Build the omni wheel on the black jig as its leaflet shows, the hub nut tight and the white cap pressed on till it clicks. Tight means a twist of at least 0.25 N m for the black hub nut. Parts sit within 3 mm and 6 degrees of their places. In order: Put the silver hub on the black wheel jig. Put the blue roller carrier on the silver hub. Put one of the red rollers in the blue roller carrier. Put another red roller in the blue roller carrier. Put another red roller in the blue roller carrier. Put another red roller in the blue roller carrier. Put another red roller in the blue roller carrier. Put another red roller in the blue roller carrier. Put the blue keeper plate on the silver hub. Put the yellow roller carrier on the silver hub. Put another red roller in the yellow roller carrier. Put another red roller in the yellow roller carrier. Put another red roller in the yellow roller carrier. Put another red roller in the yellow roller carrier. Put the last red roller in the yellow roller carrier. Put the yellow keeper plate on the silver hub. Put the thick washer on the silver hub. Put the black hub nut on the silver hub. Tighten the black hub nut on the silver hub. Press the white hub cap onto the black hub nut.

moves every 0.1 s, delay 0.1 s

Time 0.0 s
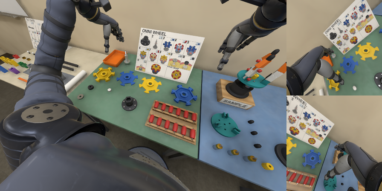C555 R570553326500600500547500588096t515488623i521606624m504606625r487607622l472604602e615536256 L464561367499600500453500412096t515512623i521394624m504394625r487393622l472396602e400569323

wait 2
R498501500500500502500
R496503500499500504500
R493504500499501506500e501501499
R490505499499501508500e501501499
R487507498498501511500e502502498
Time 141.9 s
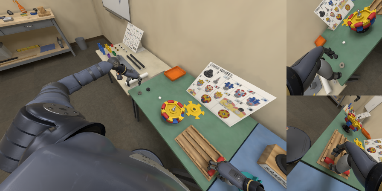C555 R595670238500600500443500582031t515524624i524570625m506569625r490540566l479539559e625560171 L482638371500600500403500475060t515491625i524415626m506415626r490460566l479461559e400589314

R501515500t500503500i500496500m500496500
R500509500t500511500i500489500m500489500
Rt500503500i499499500m500499500
R500501500t500501500i499498500m500499500
Rt500503499i499498499m500497499
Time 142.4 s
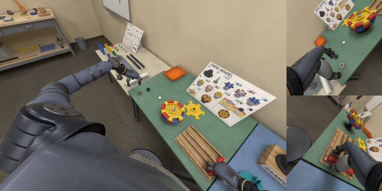C555 R595675238500600500443500582022t515528625i524565625m506565626r490540566l479539559e625565173 L482638371500600500403500475060t515491625i524415626m506415626r490460566l479461559e400589314

Rt501509498i500494499m500494498r500501498l500500498
R500498500t501514496i499492498m500492497r500500497
R500487500t501514496l501500497
R499475503500499501500r500500497
R494470518502496503500r500500497l501501498
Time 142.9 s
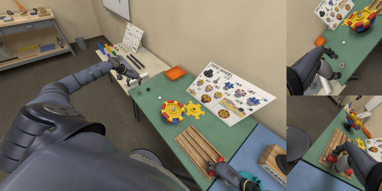C555 R595671238500600500443500582019t515530624i523563625m507564625r490540563l479539557e625563172 L481638371500600500403500475060t515491625i524415626m506415626r490460566l479461559e400589314

R488472534504493505500l500500498
R486476542505491506500r500500497l500500498
R486480545505491506500
R485482546504492506500r500501497l500501498e505523522
R485483546504492506500e505524527
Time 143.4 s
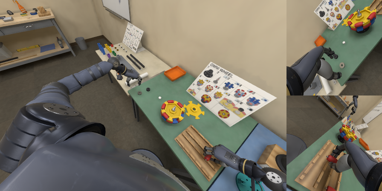C555 R588658258490599507432488573019t515530624i523563625m507564625r490540559l479540554e626566176 L481638371500600500403500475060t515491625i524415626m506415626r490460566l479461559e400589314

R485484546505491506500
R485485546506491506500r500501498l500501498
R485485547505491505500
R485486547505491505500
R485488547505492506500r500502499
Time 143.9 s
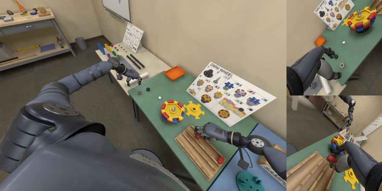C555 R580649285478597513423474558019t515530624i523563625m507564625r490541556l478542551e627580193 L481638371500600500403500475060t515491625i524415626m506415626r490460566l479461559e400589314

R485488547505492506500
R484490548505491505500e491518547
R485493547505492505500e488516548
R487500540504493505500e485516542
R490507530504494504500
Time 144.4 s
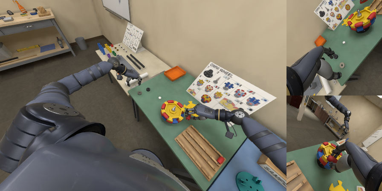C555 R571644311465592517418461542019t515530624i523563625m507564625r490543556l478542551e623592217 L481639371500600500403500475060t515491625i524415626m506415626r490460566l479461559e400589314

R494513516
R498515504
R501510499
hold
R500500500
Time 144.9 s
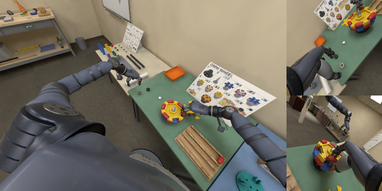C555 R569650317462591518418458538019t515530624i523563625m507564625r490543556l478542551e617598227 L481639371500600500403500475060t515491625i524415626m506415626r490460566l479461559e400589314

hold
hold
R500503499499499500500
R500507499
R500508500
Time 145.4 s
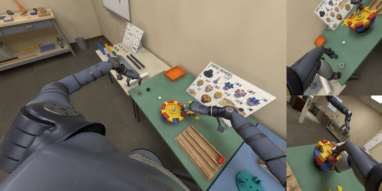C555 R569651317462591517417458538019t515530624i523563625m507564625r490543556l478542551e617598227 L482639371500600500403500475060t515491625i524415626m506415626r490460566l479461559e400589314

R500508500
R500505500
hold
hold
Rt500506499i500497499m500496499
R500499500t500499500i500499500m500499500
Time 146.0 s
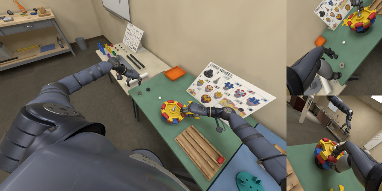C555 R569653317462591517417458538019t515530624i523563625m507564625r490543556l478542551e616599228 L482639371500600500403500475060t515491625i524415626m506415626r490460566l479461559e400589314

Rt500499500i500502500m500502500
R500497499t500498500i500503500m500503500
R502487497499500500500t500497500i500505500m500504500
R506478492499502499500m500504500
R516482478497506497500i500503500r500498502l500499502e518481473
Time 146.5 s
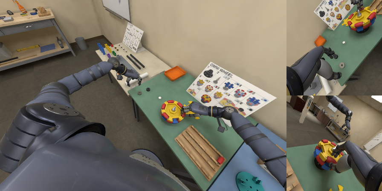C555 R569649316462591516417459538026t515526624i523567625m507567625r490543556l478542551e617598227 L481639371500600500403500475060t515491625i524415626m506415626r490460566l479461559e400589314

R525492463495509495500r500499504l500499503e521477459
R530500456495509494500t500499500r500497505l501498506e518477454
R530504455495509494500r500499506l500500504
R530506457495510494500l500500502
R530507458495510493500r500500504l500500502
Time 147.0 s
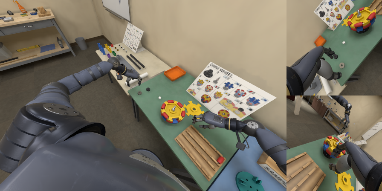C555 R584647295475596514422471555030t515524624i523569625m507569625r490540562l478540556e626586206 L481638371500600500403500475060t515491625i524415626m506415626r490460566l479461559e400589314

R530508458494510494500
R530509457494510494500r500500502
R529511457495510494500l500500502
R529512458495510493500r500500501
R529514458494510493500l501500501
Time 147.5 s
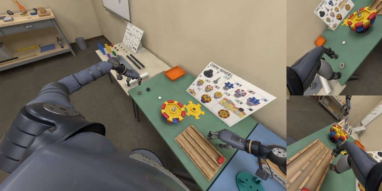C555 R601653271489599508432486572030t515524624i523569625m507569625r490540565l478540559e628573184 L481638371500600500403500475060t515491625i524415626m506415626r490460566l479461559e400589314

R528516460495510494500l501499501
R524519466496509495500
R519522474496507495500
R510522486
R503519496499501499500
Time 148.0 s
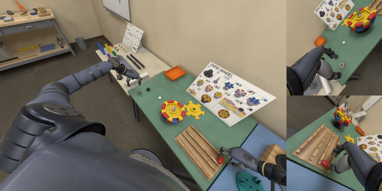C555 R615663253500600500444500583030t515524624i523569625m507569625r490540566l479539560e626563175 L482638371500600500403500475060t515491625i524415626m506415626r490460566l479461559e400589314

R500510500
R500503500
hold
hold
R500508499
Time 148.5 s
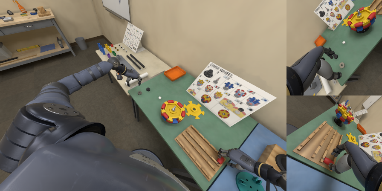C555 R615667252500600500444500583030t515524624i523569625m507569625r490540566l479539560e626566176 L482638371500600500403500475060t515491625i524415626m506415626r490460566l479461559e400589314

R501517498500499500500
R501519498
R500515500t500504500i500496500m500496500
R500509500t500511500i500489500m500489500e501504505
Rt500504500i500499500m499498500l500500499
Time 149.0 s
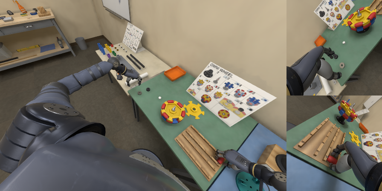C555 R615675252500600500443500582027t515526624i524567625m507567625r490540566l479539560e626571177 L481638371500600500403500475060t515491625i524415626m506415626r490460566l479461559e400589314

R500500500t500499500i500498500m499499500l500501500
Rt500505498i500498499m499498498l500500499
Rt501511497i499494499m500494498r500500497l500501498
R500498500t501515496i499492498m500492497
R499487500r500500497l501500497
